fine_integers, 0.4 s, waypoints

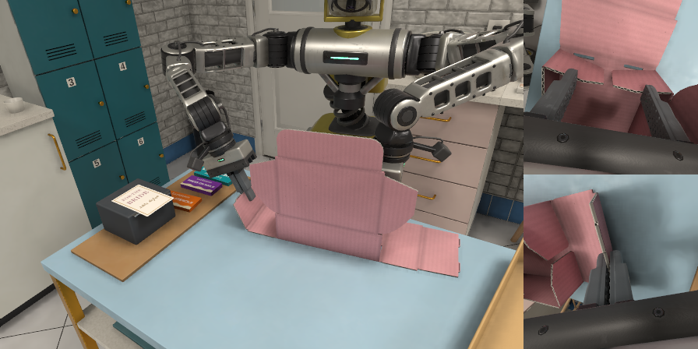R 483 -118 48, -1 42 -91, 2 -91 -42, 2. L 476 181 74, 2 0 -100, 100 3 2, 72. Base. Camera 1130 250 534, -77 -39 -50, -42 91 -6
48295,-11755,4837,-27029,-302,43,200,47602,18145,7404,21758,22468,184,7155,0,0,0

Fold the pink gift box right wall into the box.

48299,-9245,8399,-29458,-474,-19,0,47461,18210,6125,21837,22549,105,7455,-6,-1,0
